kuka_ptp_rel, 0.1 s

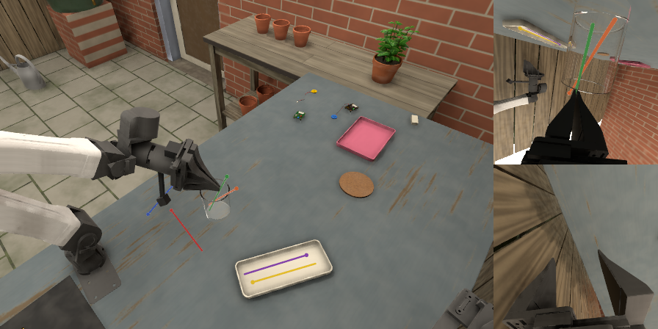R joints 0 26 73 82 90 1, 398 -296 940, -1 1 -100, 1 100 1, 75. L joints -8 -25 157 -17 34 -22, 356 209 933, 62 -75 -23, 77 64 1, 2. Camera 155 -178 1452, 42 55 -72, 78 -63 -3

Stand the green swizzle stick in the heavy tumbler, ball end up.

L: GRIP(0.0)
